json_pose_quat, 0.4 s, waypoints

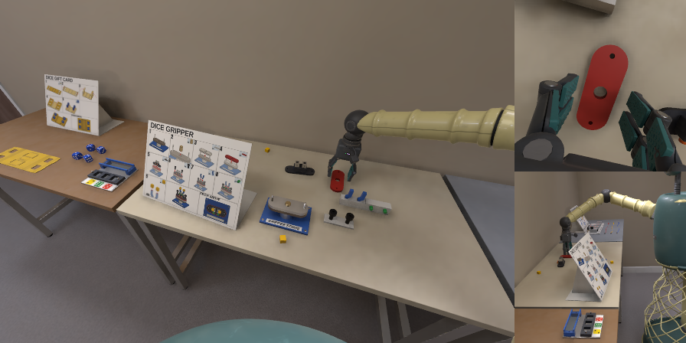R 809 -283 47, 0 0 -100, 27 96 0, 68. Base. Camera 135 7 606, 76 7 -65, 9 -100 0
{"arm": {"position": [0.809, -0.283, 0.047], "rotation": [0.002, -0.136, -0.991, -0.001], "gripper": 0.068}, "base": [0.000, 0.000, 0.000]}

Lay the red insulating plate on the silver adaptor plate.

{"arm": {"position": [0.807, -0.283, 0.020], "rotation": [0.001, -0.136, -0.991, -0.001]}}
